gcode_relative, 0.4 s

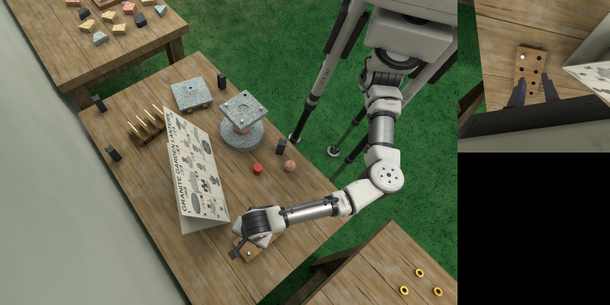R 834 -210 137, -1 -2 -100, -9 -100 2, 32. Base. Camera 1000 -212 1042, -42 -18 -89, -40 92 0

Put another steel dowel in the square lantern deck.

G91 G1 X24.7 Y15.6 Z-47.4 A0.1 B-0.2 C0.0 S31.7
